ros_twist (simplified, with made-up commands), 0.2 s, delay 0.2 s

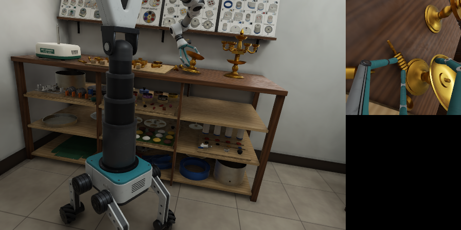R 170 -783 846, -55 -11 -83, -57 77 29, 85, tips 0 -26 198, 60 75 189, -22 12 198. Base. Camera -781 608 1016, 58 -75 -33, -77 -63 10

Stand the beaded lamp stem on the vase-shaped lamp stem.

twist: {linear: {x: 0.016, y: 0.001, z: 0.021}, angular: {x: 0.00, y: 0.00, z: 0.00}}
gripper: {position: 0.047}
thumb: {thumb_x: 0.000, thumb_y: 0.016, thumb_z: -0.005}
index: {index_x: -0.020, index_y: -0.012, index_z: 0.001}
middle: {middle_x: 0.021, middle_y: -0.015, middle_z: -0.006}
cmd_vel: {linear: {x: 0.000, y: 0.000}, angular: {z: 0.00}}
